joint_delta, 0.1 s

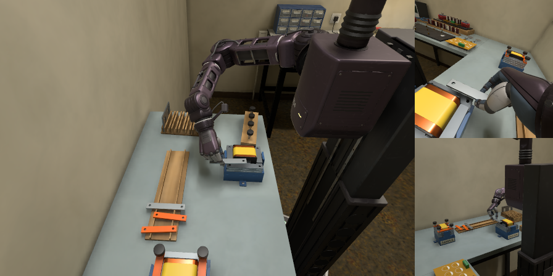R joints 72 37 -99 110 111 -48 -25, 315 12 104, -45 2 -89, 0 100 3, 7, tips 13 25 104, 13 52 105, 6 37 53, -9 35 47, -18 35 43. Torso joints 747. Base. Camera 341 542 662, 4 -75 -66, -100 -5 1

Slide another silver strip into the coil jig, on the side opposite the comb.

R501499500500501499500493t501515495i502486495m500500500r500500500l500500500 B500500500
